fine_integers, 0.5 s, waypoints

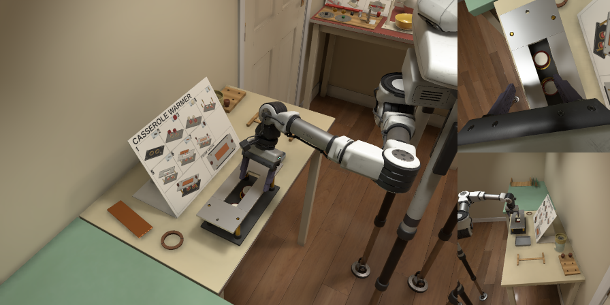R 631 278 132, 15 34 -93, 92 -39 0, 78. Base. Camera 479 1130 1011, 20 -72 -66, -97 -25 -1
63125,27809,13236,-24179,-16009,-4640,7794,0,0,0

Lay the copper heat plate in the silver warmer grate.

66191,22417,15390,-28987,-9283,-3664,7794,3,10,1
